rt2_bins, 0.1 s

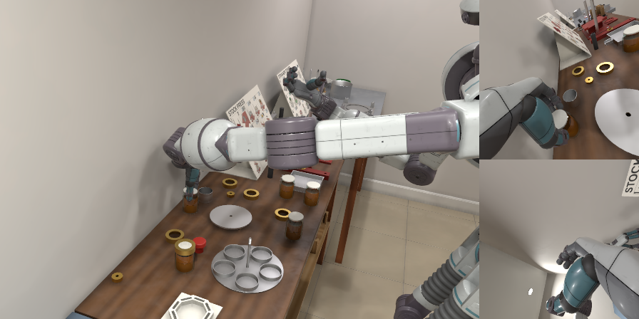R 576 -255 458, -29 65 70, 91 41 -1, 81, tips 21 7 153, 33 108 154, 9 108 155. L 866 70 80, 0 0 -100, -33 94 0, 47, tips 21 -24 153, 33 -92 155, 9 -92 154. Base. Camera 307 1305 862, 27 -86 -43, -94 -33 7

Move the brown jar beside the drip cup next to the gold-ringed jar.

0 128 128 128 128 128 128 81 128 128 128 128 128 128 128 128 128 128 128 128 128 128 128 197 128 130 128 128 127 128 128 126 128 128 128 128
